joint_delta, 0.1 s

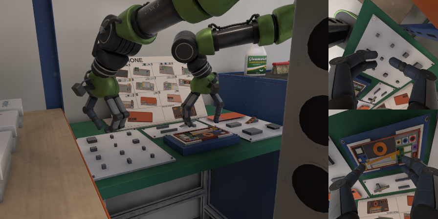R joints -50 -1 82 -23 -112 -34, 312 -10 65, 4 2 -100, 14 99 2, 81, tips 0 -50 145, 12 48 146, -12 49 146. L joints 16 -32 109 -14 -39 -159, 296 300 85, 0 0 -100, 87 49 0, 22, tips 0 20 130, 12 -19 131, -12 -19 131. Torso joints 824. Base. Camera -282 428 271, 87 -44 -23, -46 -89 -2

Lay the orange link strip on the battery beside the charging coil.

R501495508508500516501t500500500i500500500m500500500 L500500500500500500501t500501500i500500500m500500500 B500500500
